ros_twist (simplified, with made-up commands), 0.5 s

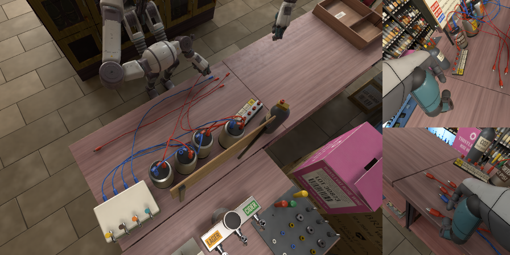R 543 59 31, -4 13 -99, 95 31 0, 10, tips 24 37 133, 26 80 135, 9 54 92. L 738 385 322, 0 0 -100, -75 66 0, 11, tips 24 -36 133, 26 -80 135, 9 -55 93. Base. Camera 1218 -566 1184, -31 27 -91, 58 81 4

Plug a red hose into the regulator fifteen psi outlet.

right_twist: {linear: {x: -0.001, y: 0.003, z: -0.050}, angular: {x: 0.02, y: 0.00, z: 0.00}}
right_gripper: {position: 0.010}
right_thumb: {thumb_x: 0.000, thumb_y: 0.000, thumb_z: 0.000}
right_index: {index_x: 0.000, index_y: 0.000, index_z: 0.000}
right_middle: {middle_x: 0.000, middle_y: 0.000, middle_z: 0.000}
left_twist: {linear: {x: 0.000, y: 0.000, z: 0.000}, angular: {x: 0.00, y: 0.00, z: 0.00}}
left_gripper: {position: 0.011}
left_thumb: {thumb_x: 0.000, thumb_y: 0.000, thumb_z: 0.000}
left_index: {index_x: 0.000, index_y: 0.000, index_z: 0.000}
left_middle: {middle_x: 0.000, middle_y: 0.000, middle_z: 0.000}
cmd_vel: {linear: {x: 0.000, y: 0.000}, angular: {z: 0.000}}
